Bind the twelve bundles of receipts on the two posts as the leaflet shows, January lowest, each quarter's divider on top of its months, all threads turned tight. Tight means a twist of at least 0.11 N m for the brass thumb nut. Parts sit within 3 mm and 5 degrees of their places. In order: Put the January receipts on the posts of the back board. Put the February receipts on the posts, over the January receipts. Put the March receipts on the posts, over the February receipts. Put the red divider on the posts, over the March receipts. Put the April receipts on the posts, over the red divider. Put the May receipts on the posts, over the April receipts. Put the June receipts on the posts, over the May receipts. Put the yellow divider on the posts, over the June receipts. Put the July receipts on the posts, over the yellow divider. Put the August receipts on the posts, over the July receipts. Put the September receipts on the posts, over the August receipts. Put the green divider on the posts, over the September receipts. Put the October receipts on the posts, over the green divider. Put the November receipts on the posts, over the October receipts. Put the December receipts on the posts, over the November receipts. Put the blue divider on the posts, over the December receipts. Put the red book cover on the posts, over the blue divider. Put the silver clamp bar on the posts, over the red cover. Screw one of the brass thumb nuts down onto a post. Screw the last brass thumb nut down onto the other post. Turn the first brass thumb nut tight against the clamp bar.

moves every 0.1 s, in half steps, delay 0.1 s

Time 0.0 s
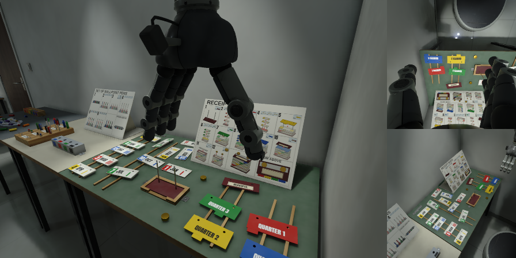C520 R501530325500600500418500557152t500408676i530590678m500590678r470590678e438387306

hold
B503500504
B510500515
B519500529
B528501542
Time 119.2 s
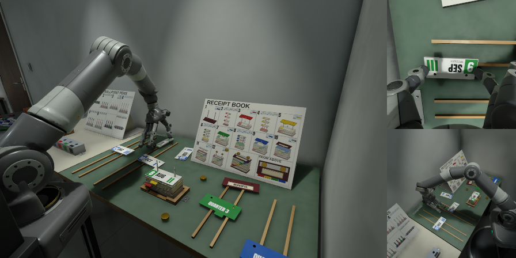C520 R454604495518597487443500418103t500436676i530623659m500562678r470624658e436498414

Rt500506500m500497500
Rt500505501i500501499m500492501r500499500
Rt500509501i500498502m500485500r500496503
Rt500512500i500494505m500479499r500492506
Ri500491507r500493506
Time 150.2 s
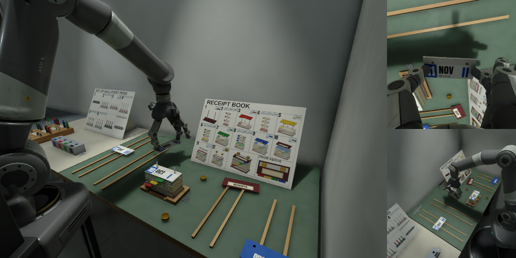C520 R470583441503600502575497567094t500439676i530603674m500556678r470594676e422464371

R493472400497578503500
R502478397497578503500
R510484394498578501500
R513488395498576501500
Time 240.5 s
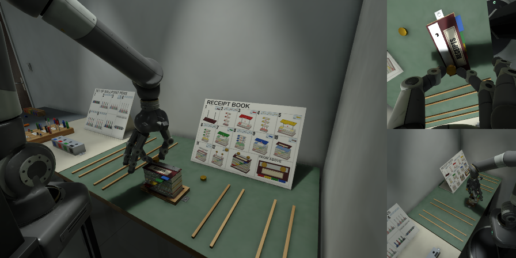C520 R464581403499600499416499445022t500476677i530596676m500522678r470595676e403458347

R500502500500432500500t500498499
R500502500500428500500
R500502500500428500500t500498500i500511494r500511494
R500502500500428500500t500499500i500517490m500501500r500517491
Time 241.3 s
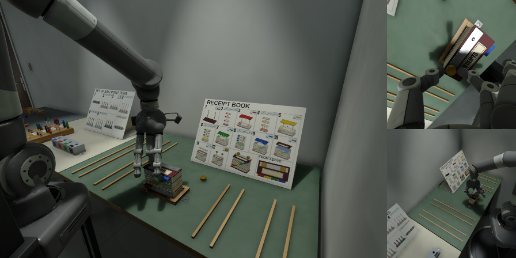C520 R464582403500600499503499400030t500472676i530615664m500525678r470613666e404458348

Ri500505496r500506495
Rr500503497
Rt500501500i500501499r500502498
Rt500505500m500495500
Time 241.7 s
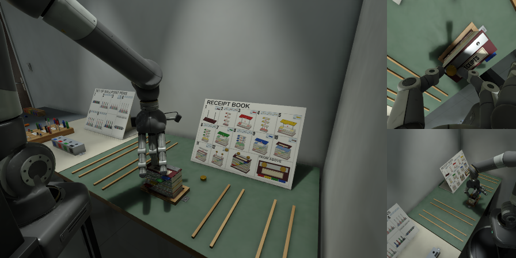C520 R464582403500600499513499401030t500472676i530625657m500525678r470623658e404458348

R503500501
Rt500505500i500502498
R503500501t500505500m500495500
Rt500501500m500498500
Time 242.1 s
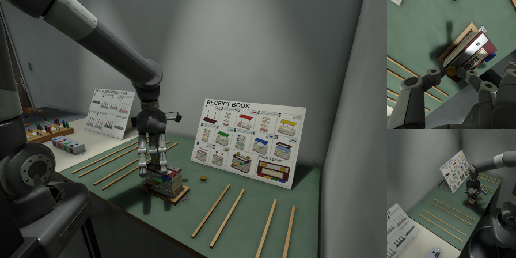C520 R464582403500600499513499401022t500476676i530621660m500522678r470624657e404458349

Rt500508497i500501499m500487495r500497503
R500500500500516500500t500514494i500498502m500477490r500495505
R500500500500540500500t500519492i500494505m500472487r500493506
R500498500500552500500i500492506r500492506
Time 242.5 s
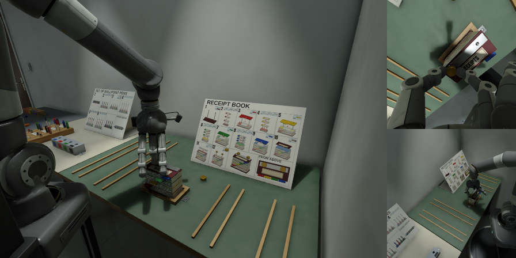C520 R464582403500600498508499400018t500478676i530620661m500520677r470623659e404458349

R500498500500556500500i500492506m500472488r500492506
R500498500500558500500i500493505r500492506
R500498500500556500500i500494504m500473488r500492505
R500498500500556500500i500495503r500492505
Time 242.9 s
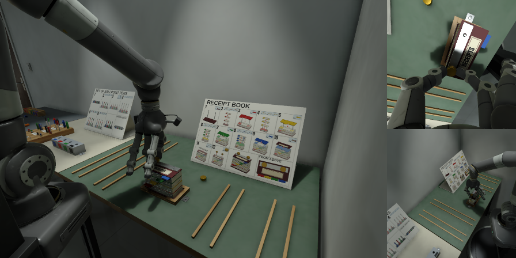C520 R464582403499600499465498406017t500479675i530611668m500519677r470613666e404458349

R500498500500556500500i500496502r500492505
R500498500500540500500i500496502r500492505
R500498500500516500500i500495503r500492505
Ri500494503r500494503
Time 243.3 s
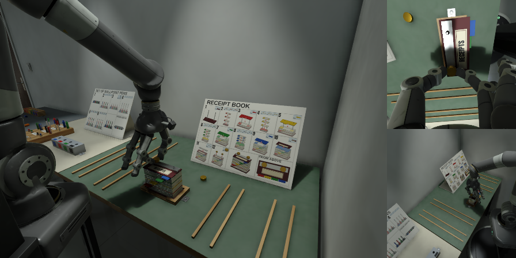C520 R464582403499600499432498427017t500479675i530605671m500519677r470603672e404458349

R500498500500500500500
hold
R500498500500504500500i500497501r500498501
R500498500500512500500i500496501r500497501
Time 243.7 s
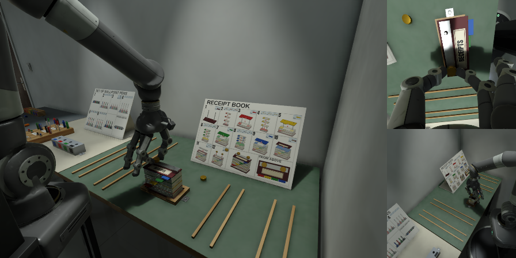C520 R464582403498600499431498428017t500479675i530599675m500519677r470597675e404458349

R500498500500518500500
R500498500500520500500
R500498500500518500500
R500498500500518500500
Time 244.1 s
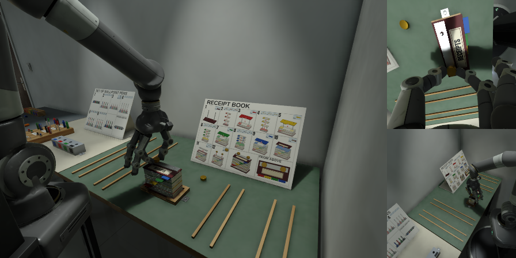C520 R464582404498600499423498436017t500479675i530595676m500519677r470594677e404458350

R500498500500518500500
R500498500500512500500
hold
hold
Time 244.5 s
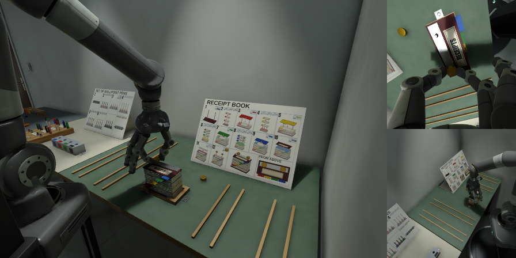C520 R464582404498600499416498446017t500479675i530595676m500519677r470594677e404458350

hold
Rt500516494i500499501m500476490
R500496500t500507498i500500501m500490497
Rt500499500i500500499m500501500
R500494500i500500499e493500498
R502484499500498500500t500498500m500501500e490500495
R506474500500494500500t500498499i500501500m500502499e491498493
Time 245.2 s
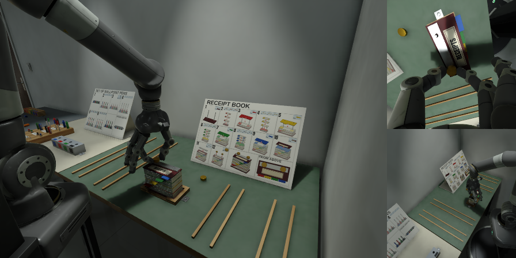C520 R464582404498600499416498446021t500477676i530594676m500521678r470594677e404458349

R523472504500478500500t500494500i500507497m500506500r500507497
R543478508500462500500t500493500i500517491m500507500r500517491
R571492514500452500500i500518490r500517491
R593504515500448500500i500520487r500516490
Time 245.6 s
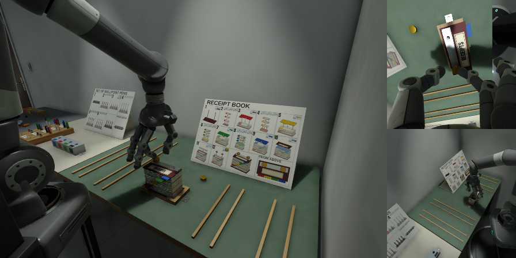C520 R470576404499600499426498433030t500473676i530602672m500526678r470601674e404458351

R609512518500444500500i500514490r500514490
R611514519502442499500i500510493r500511491
R600520517501444497500i500505496r500508493
R584528514501450497500i500502498
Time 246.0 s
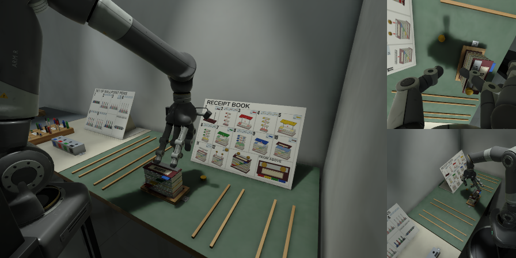C520 R492578408498600498461498408035t500470676i530622659m500528678r470621661e417462367

R557546509501458497500r500505496
R534564505501468497500i500502498
R514568503501482497500i500504496
R503564501
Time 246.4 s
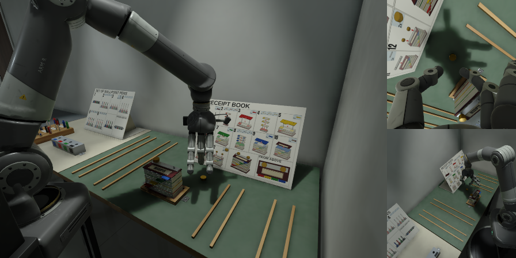C520 R506588410499600498493498400036t500469676i530621660m500528678r470623658e430469377

R497548499
R497530499i500505496
R498512501
Ri500503497
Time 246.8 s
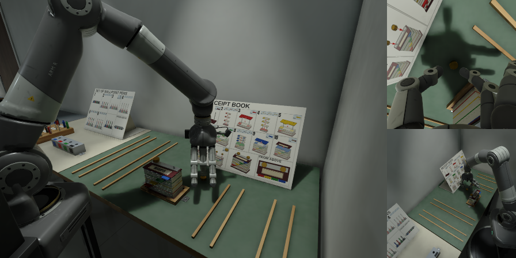C520 R507599410500600498496498400036t500469676i530622659m500528678r470625657e434472380

hold
hold
R500504496500504500500m500499500
R499510492500508500500t500503499i500497502m500495499r500498502
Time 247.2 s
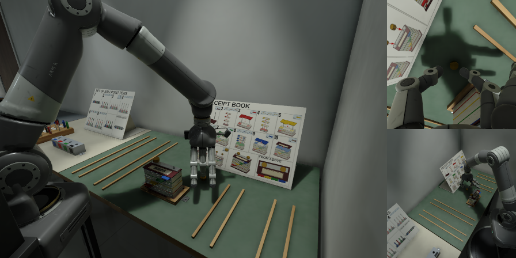C520 R507600411500600498495498400036t500469676i530625656m500528678r470625657e434472380

R499520492500506500500t500500501i500500501m500499500r500499500
R500526494t500501500e515506499
R500526496r500501499e515506499
R501522497r500503497
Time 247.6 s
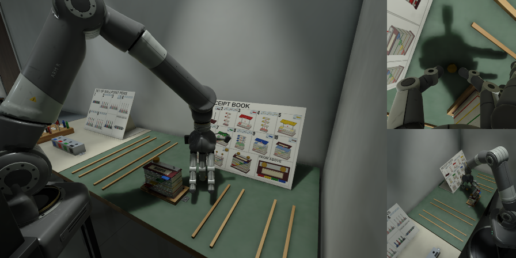C520 R507604409500600498491498400033t500470676i530624657m500527678r470620661e435473381

R500512500r500503497
Rr500504496
Rr500503497
Rt500503500m500496500r500505496
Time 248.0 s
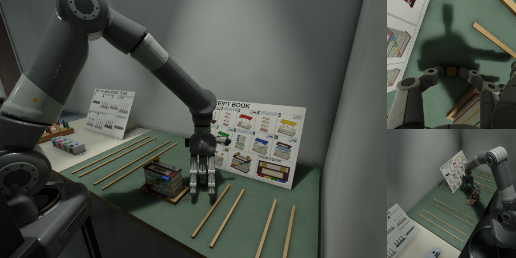C520 R507606409500600498491498400033t500471676i530624657m500527678r470620661e437474381

Rt500507500m500493500
Rt500503500i500498502m500495499r500503497
Rt500506498i500494505m500491497r500499501
Rt500508498i500493506m500489496r500494505
Ri500492506r500492506
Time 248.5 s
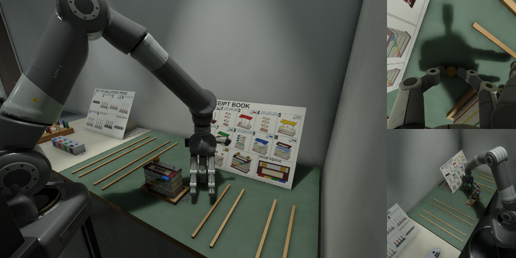C520 R507607409500600498491498400022t500475675i530623659m500521677r470621661e437474381

Ri500492506m500492498r500491506
Ri500492506r500492506
Ri500492505m500491497r500492505
Rt500506498i500492505r500492505
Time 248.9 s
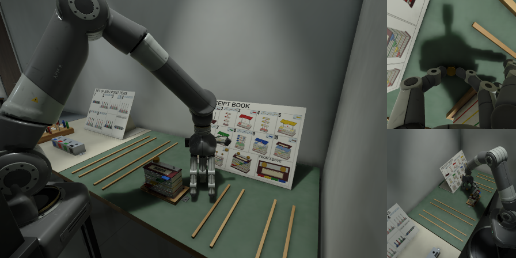C520 R507607409500600498491498400019t500477675i530613666m500519677r470611668e437474381

Ri500492505r500496502
R500498500i500492505r500496502
R498488501500498500500i500492505r500496502
R497474499502492499500i500493504r500495503
